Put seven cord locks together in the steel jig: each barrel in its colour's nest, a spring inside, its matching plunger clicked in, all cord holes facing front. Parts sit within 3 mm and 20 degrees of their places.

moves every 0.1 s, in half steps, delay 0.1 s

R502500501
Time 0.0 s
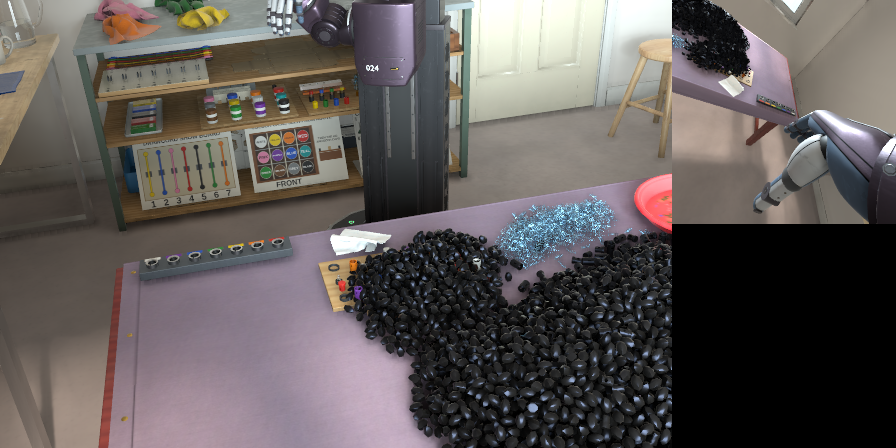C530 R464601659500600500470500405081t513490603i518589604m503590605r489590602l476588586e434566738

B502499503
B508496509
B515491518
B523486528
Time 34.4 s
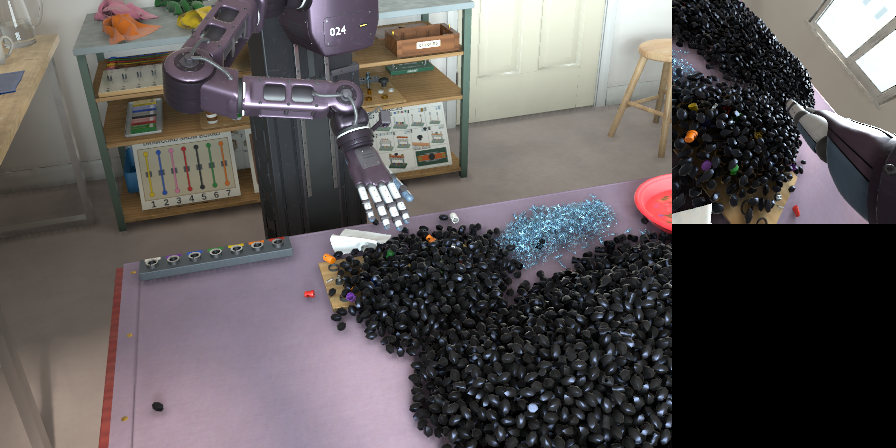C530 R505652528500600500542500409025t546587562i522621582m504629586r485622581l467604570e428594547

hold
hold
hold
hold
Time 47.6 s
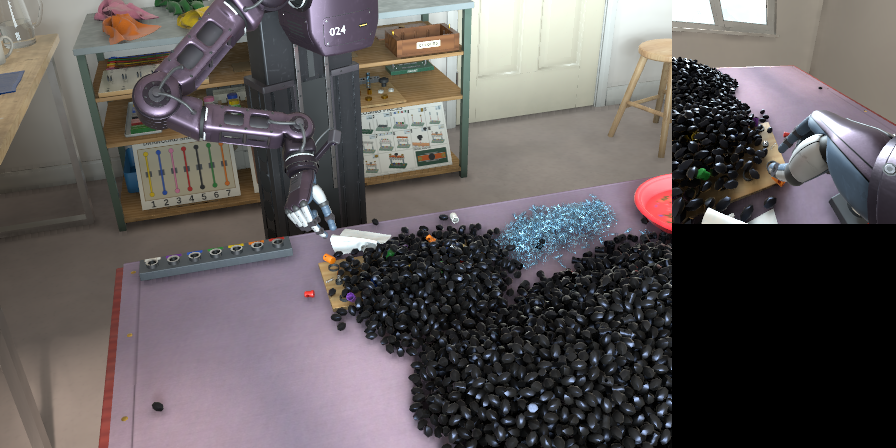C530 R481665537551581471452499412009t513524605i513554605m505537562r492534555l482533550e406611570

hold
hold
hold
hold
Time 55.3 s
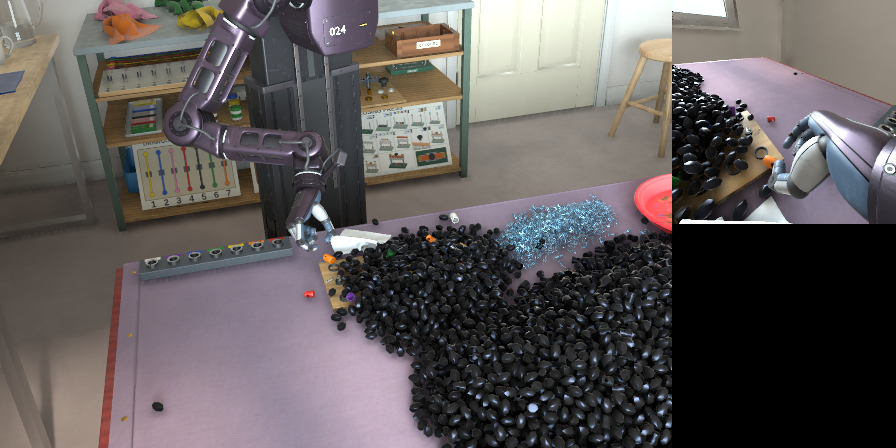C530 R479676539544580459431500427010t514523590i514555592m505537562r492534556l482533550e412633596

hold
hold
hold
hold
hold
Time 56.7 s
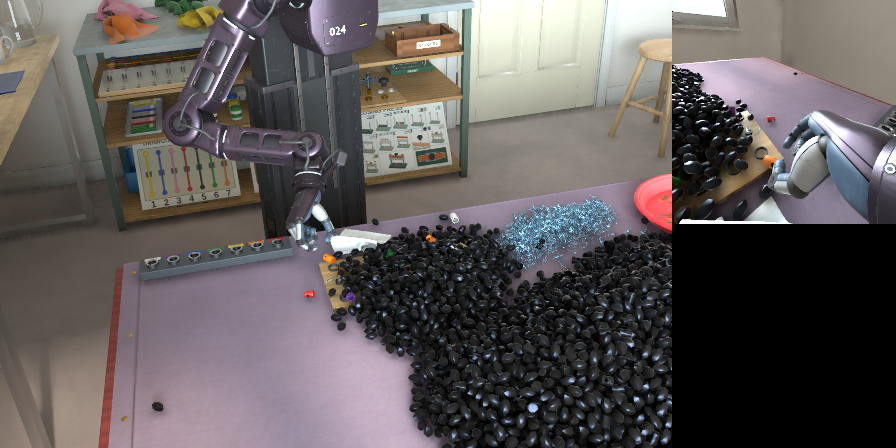C530 R478676539544580459431500427010t514523590i514555592m505537562r492534556l482533550e412633596

hold
hold
hold
hold
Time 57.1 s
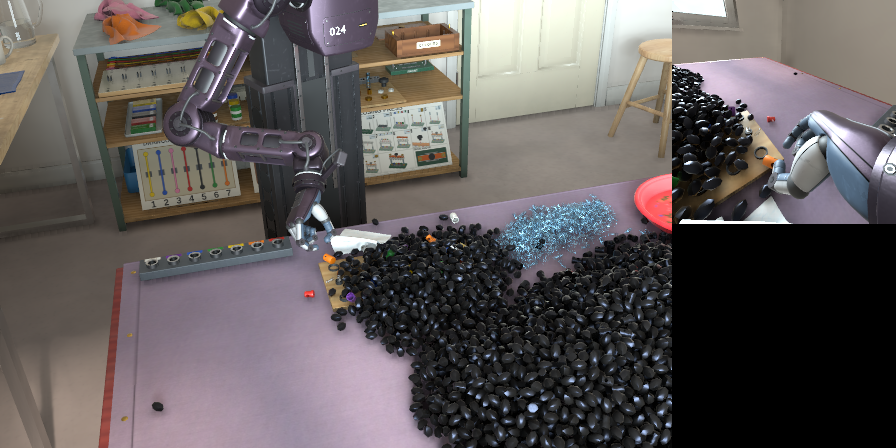C530 R478676539544580459431500427010t514523590i514555592m505537562r492534556l482533550e412633596

hold
hold
hold
hold
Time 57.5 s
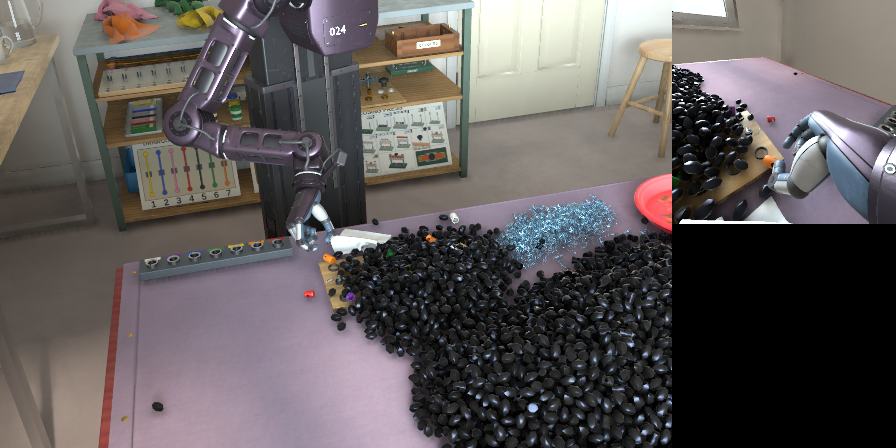C530 R478676539544580459431500427010t514523590i514555592m505537562r492534556l482533550e412633596

hold
hold
R505508498500502500500
R509516495e518516514
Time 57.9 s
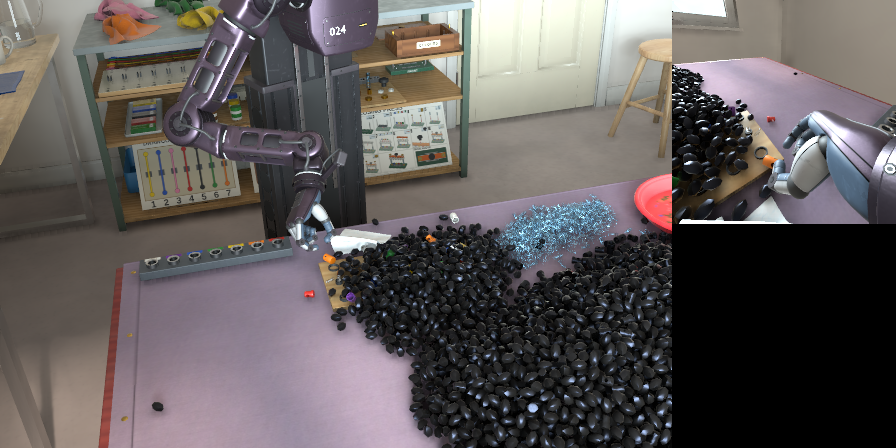C530 R479676539544580459431500427010t514523590i514555592m505537562r492534556l482533550e413633596

R512520492500504500500e523522518
R511518494e523520518
R507514494e517514516
R503512499e510510517
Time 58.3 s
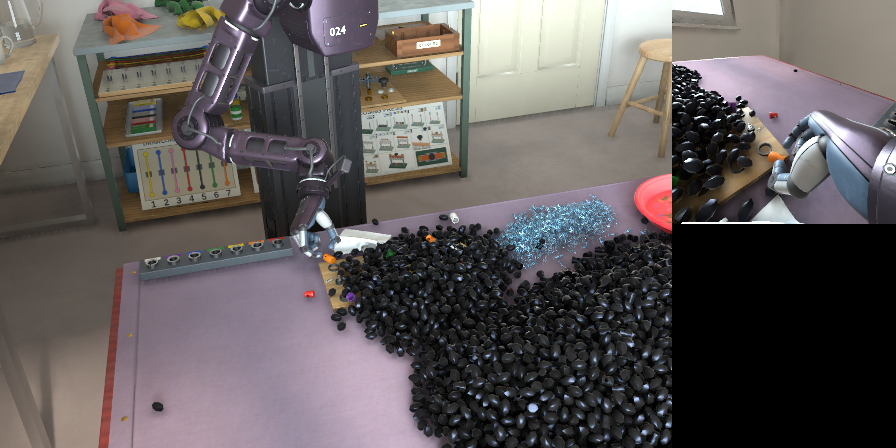C530 R481680537543580458430501429010t514523590i514555592m505537562r492534556l482533550e417637600

R502510501e508508517
R502508501e508508517
R502508501e508508517
R502508501e508506517
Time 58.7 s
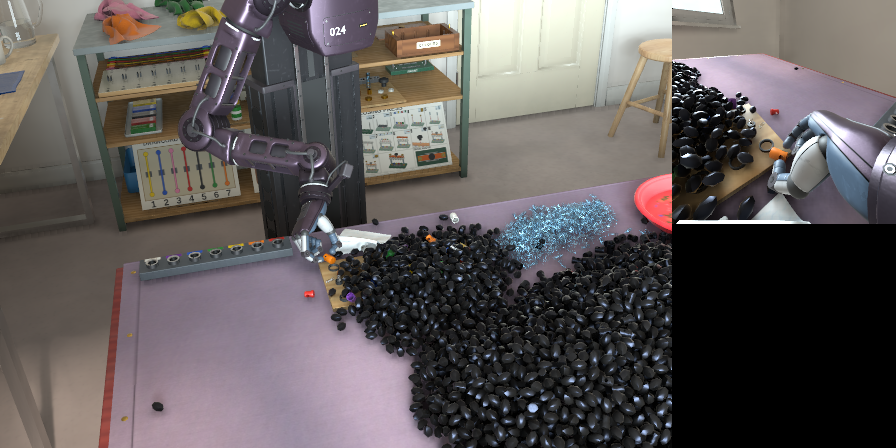C530 R480681537543580458430501429010t514523590i514555592m505537562r492534556l482533550e419639603

hold
R500502500
hold
Rt500505500i501495499
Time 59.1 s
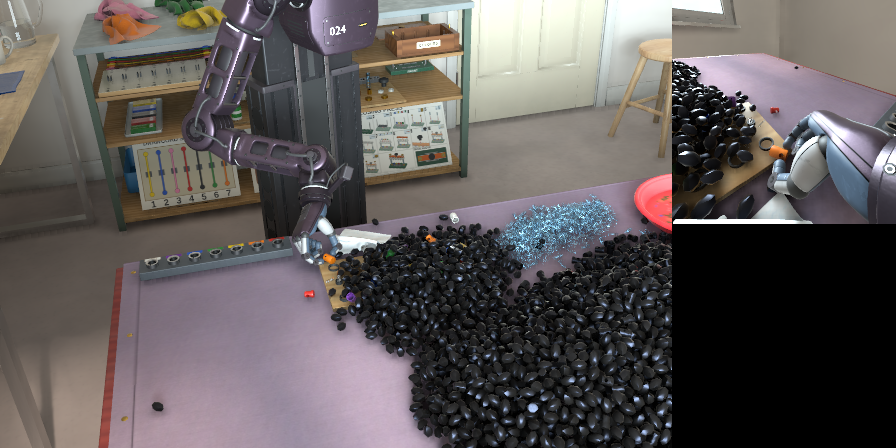C530 R480682537543580458430501429010t515523590i514555592m505537562r492534556l482533550e419639604

hold
Ri501495500
Ri501495500
Rt500499499i500499499r500500499
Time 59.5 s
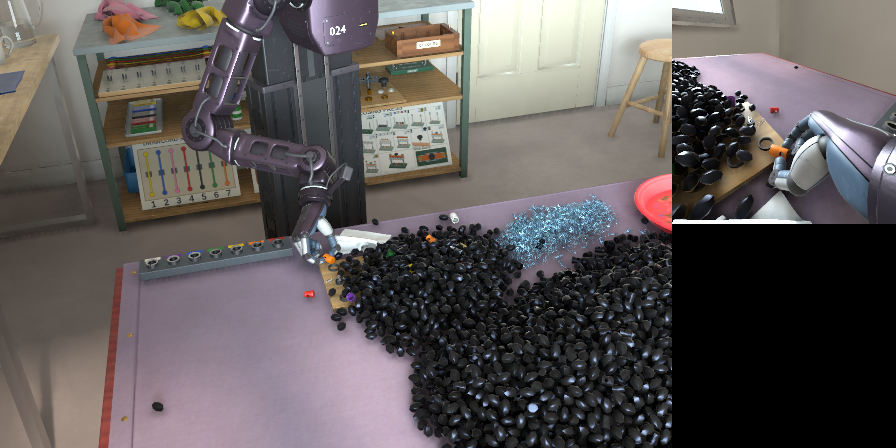C530 R480682537543580458430501429004t515527591i515550592m505537562r492534556l482533550e419639604

Rt500501499i500497499m500500498r500500498l500500498
Rt500502499m500500497r500500497
Ri500497499l501500498
Rm500500497r500500498l501501498
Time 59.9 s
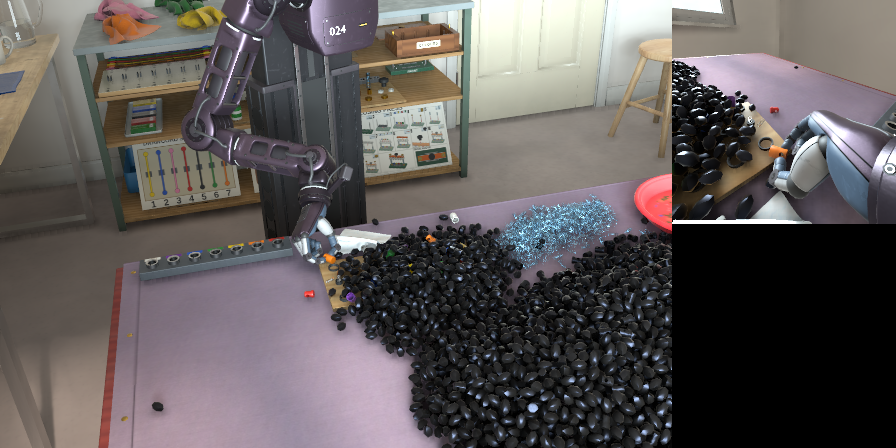C530 R480682537543580458430501429004t515526590i515549592m505537560r492534553l482533548e419639604

Rt500503499r500501498
hold
Rl500500499
hold
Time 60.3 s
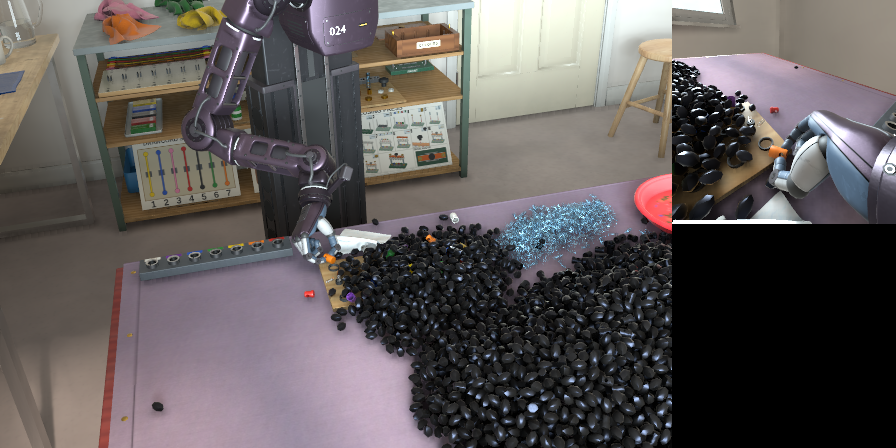C530 R480682537543580458430501429004t515527590i515549591m505537558r492535551l483534547e419639604

hold
hold
hold
hold
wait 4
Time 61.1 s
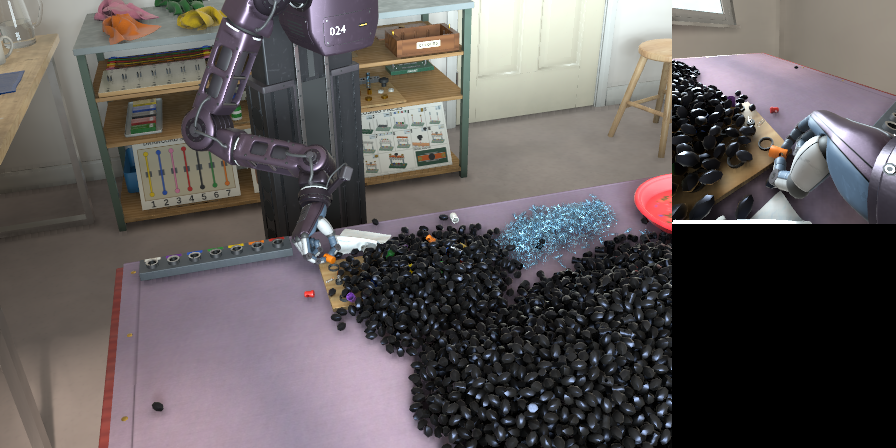C530 R480682537543580458430501429004t515527590i515549591m505537558r492535551l482533546e419639604

hold
hold
hold
hold
hold
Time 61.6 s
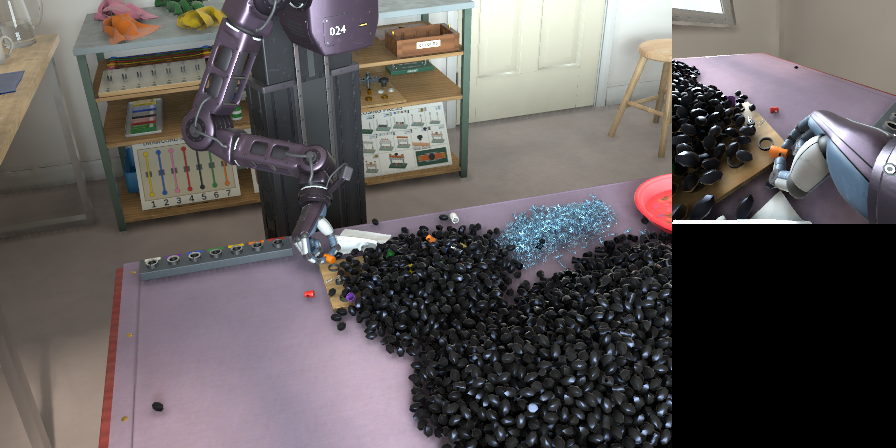C530 R480682537543580458430501429004t515527590i515549591m505537558r492535551l482533546e419639604

hold
hold
hold
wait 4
R502496501
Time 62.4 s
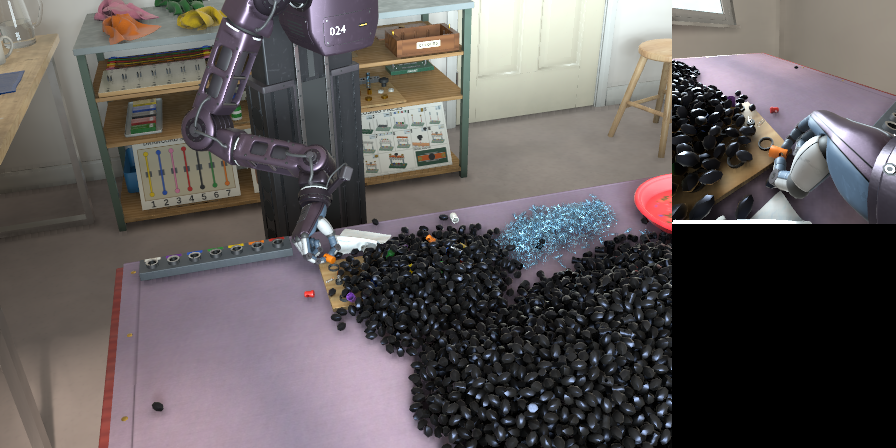C530 R480682537543580458430501429004t515527590i515549591m505537558r492535551l482533546e419639604

R502494501e506506511
R502490501e508508517
R502486501e508506517
R502482501e505504513
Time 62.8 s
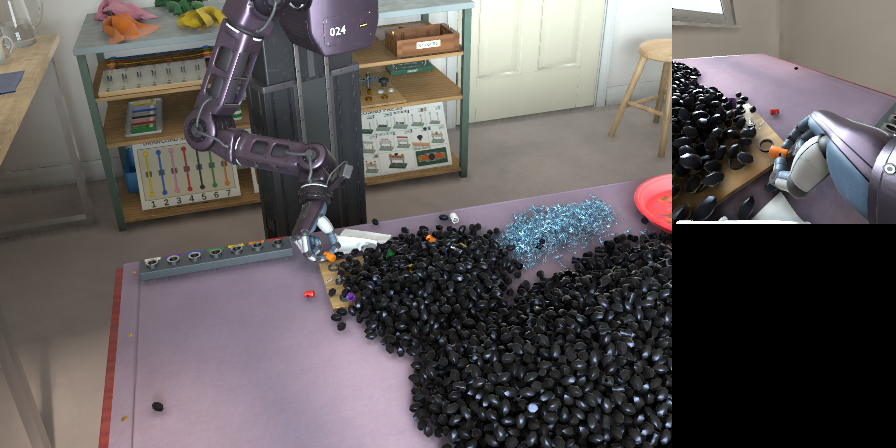C530 R480681537543580458430501429004t515527590i515549591m505537558r492535551l482533546e420640607

R502478501e505504513
R502466501499500502500e506506516
R502456501498498504500e510506517
R500458500498490514500e513508521
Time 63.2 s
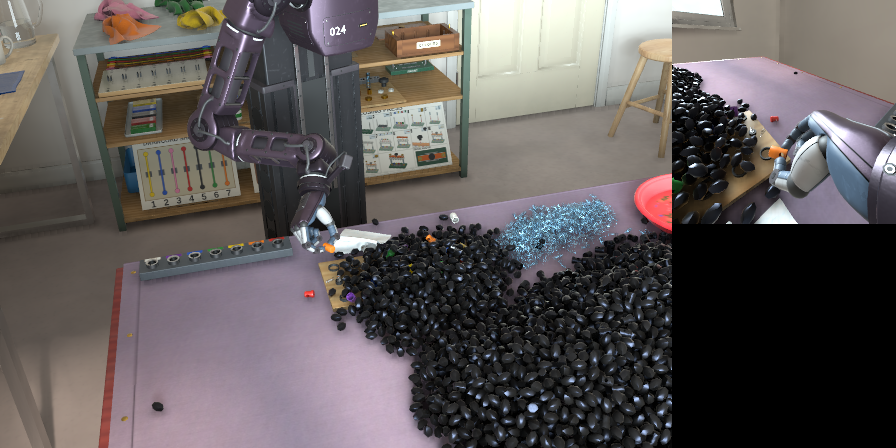C530 R480674537543580458430500428004t515527590i515549591m505537558r492535551l482533546e422641610

R498468499496482524500e512508518
R495476502496478531500e509506519
R490478504497476533500e507504520
R487480505497476532500e503502523
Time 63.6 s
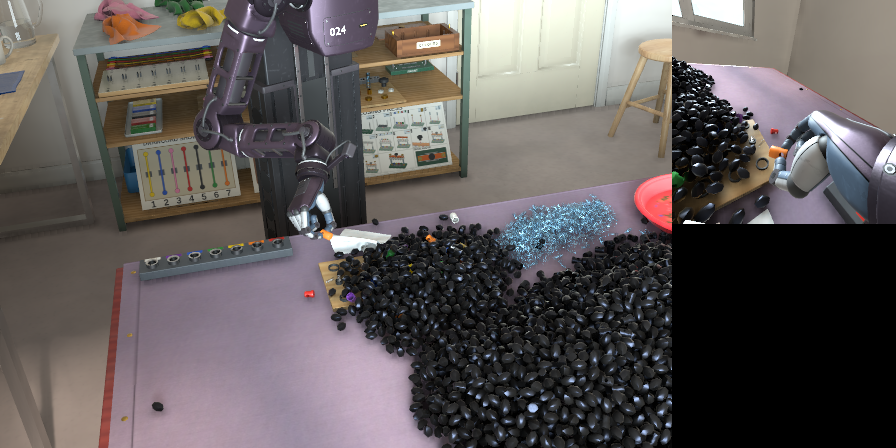C530 R479669538532587462443486419004t515527590i515549591m505537558r492535551l482533546e424642614

R483484504497476532500e501500524
R482488506497476532500e500498526
R481492505497476532500e499498528
R480492507497476533500e497498527
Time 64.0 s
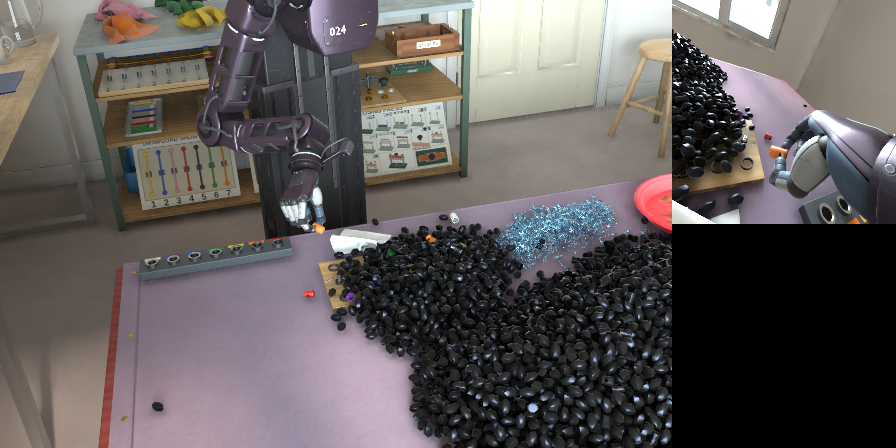C530 R474666539518592465462474411004t515527590i515549591m505537558r492535551l482533546e424642619

R480494507497476533500e495498526
R480496507496476531500e482490512
R478498506496478531500
R480500507497476532500
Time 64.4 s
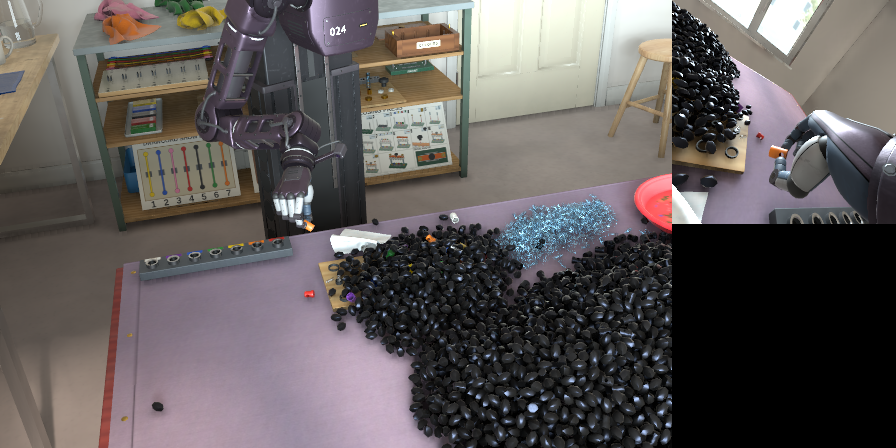C530 R469665540503593465484466407004t515527590i515549591m505537558r492535551l482533546e420640622

R480500507497476532500
R479500508497476532500
R479500508497476532500
R480500507497476532500
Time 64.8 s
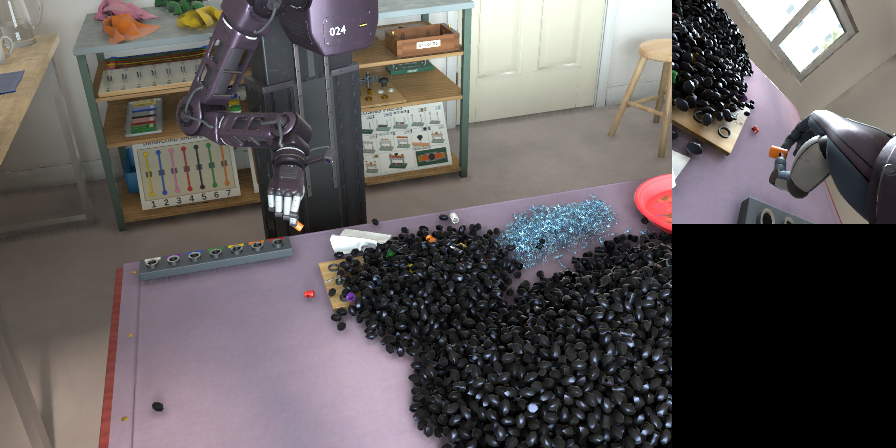C530 R464665542488592462508463407004t515527590i515549591m505537558r492535551l482533546e412636619

R480500507497478532500
R477500508499478532500
R479500508499476532500e459466478
R479502508497476532500e460464476
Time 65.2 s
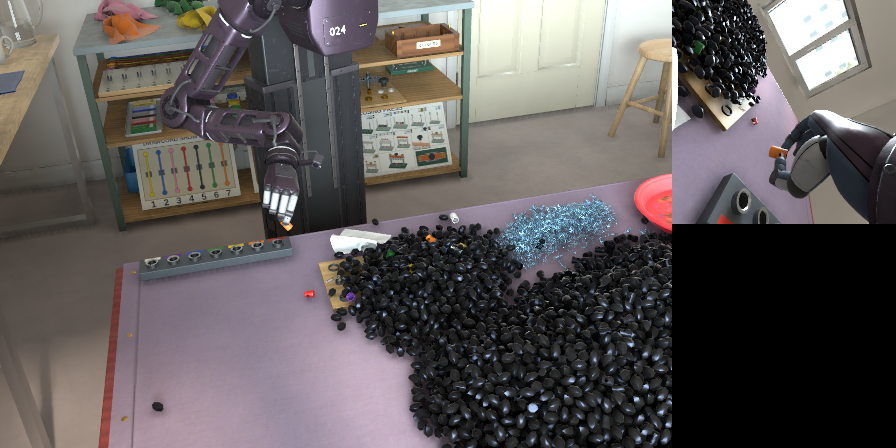C530 R459665543475587458531467411004t515527590i515549591m505537558r492535551l482533546e404630616

R480502507497476532500
R477502508497476533500
R479502508497476532500
R477504508497476532500
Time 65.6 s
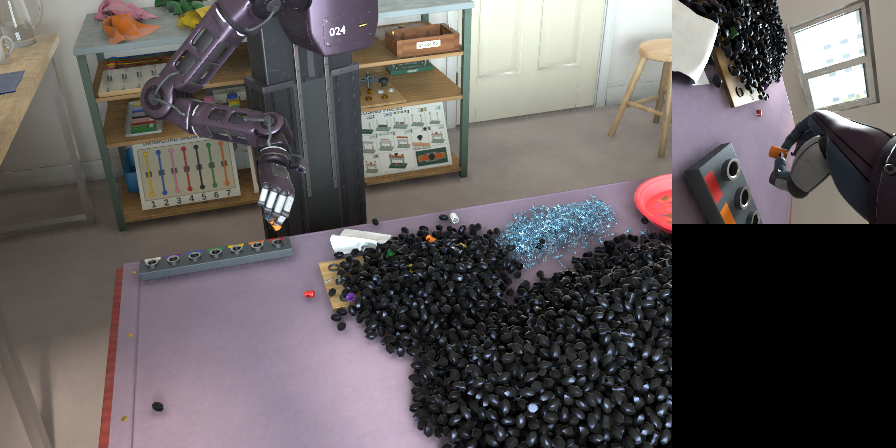C530 R454665544463579451553474419004t515527590i515549591m505537558r492535551l482533546e397623612

R478506506497476532500
R477506508497476532500
R479508508497476532500
R479510508497478533500
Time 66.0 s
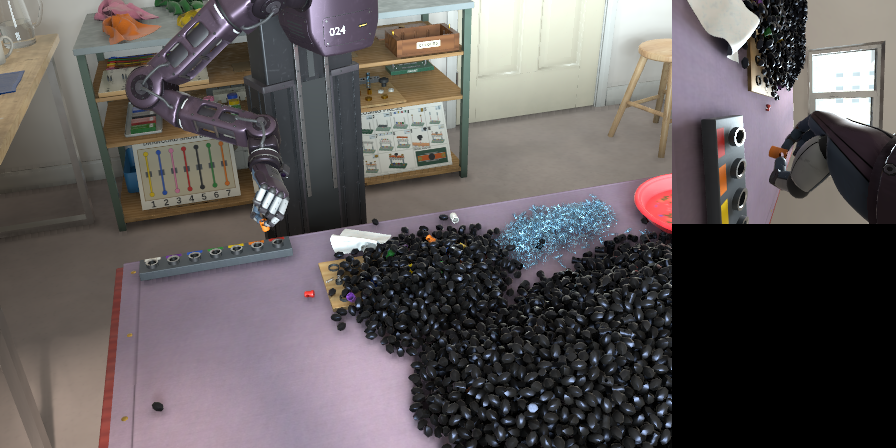C530 R449666546456569443570487430004t515527590i515549591m505537558r492535551l482533546e392616609

R482514507497478532500
R490520504499482523500
R495526502500488515500
R500518500501494509500
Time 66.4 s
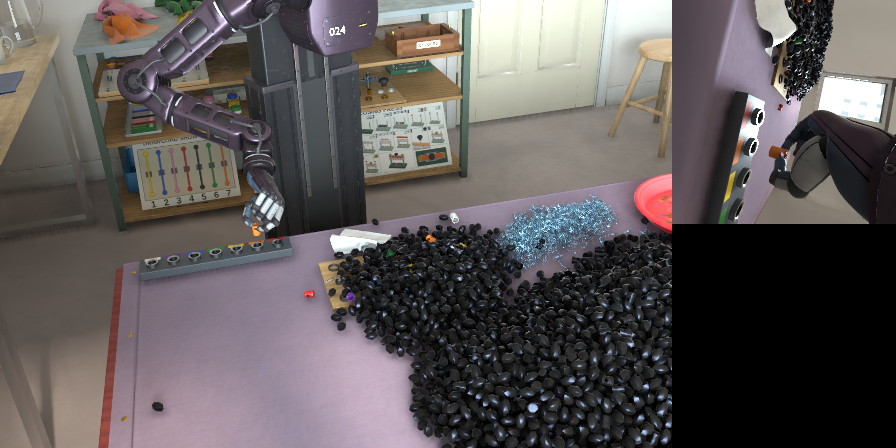C530 R446670546453560436580499440004t515527590i515549591m505537558r492535551l482533546e390613608

hold
hold
hold
hold
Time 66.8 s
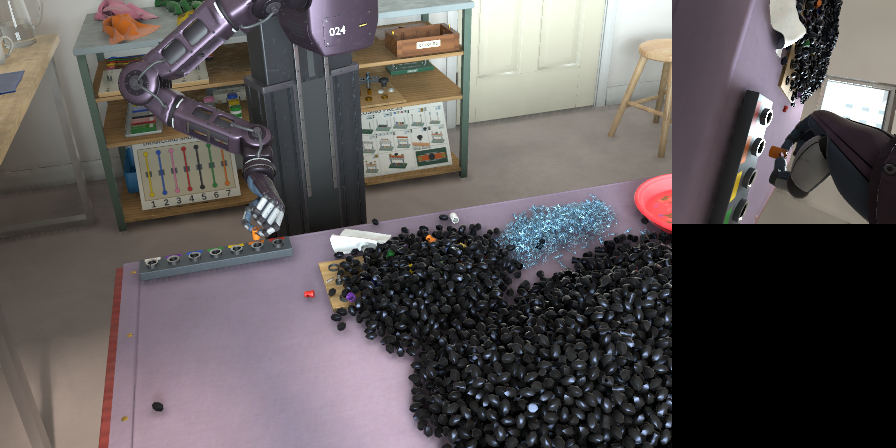C530 R446671546452560436580500440004t515527590i515549591m505537558r492535551l482533546e391614607

hold
hold
hold
hold
hold
